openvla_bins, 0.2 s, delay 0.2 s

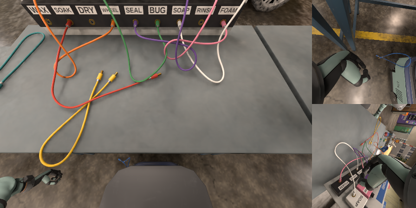R 306 -188 208, 1 -46 89, -95 28 16, 0, tips 15 32 90, 16 48 92, 5 37 62. L -511 405 625, 73 55 40, 31 26 -92, 0, tips 14 -31 90, 15 -48 92, 5 -36 63. Base. Head 0 45. Camera 1180, 0 -44 -90

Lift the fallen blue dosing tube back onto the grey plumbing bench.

128 128 128 128 128 128 0 128 128 128 128 128 128 128 128 128 158 129 144 118 117 108 0 128 128 128 128 128 128 128 128 128 128 128 128 128 128
